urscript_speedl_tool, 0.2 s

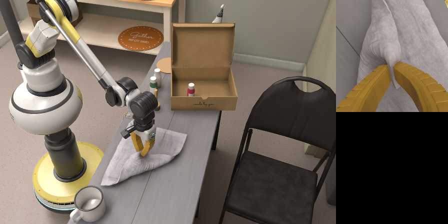R -104 999 796, -8 100 2, -78 -8 62, 2. Camera 1054, 0 70 71, 100 0 0

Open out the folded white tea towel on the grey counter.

speedl(in_tool([0.050, -0.121, -0.081, 0.07, -0.05, 1.03]), a=5)
rq_move(251)
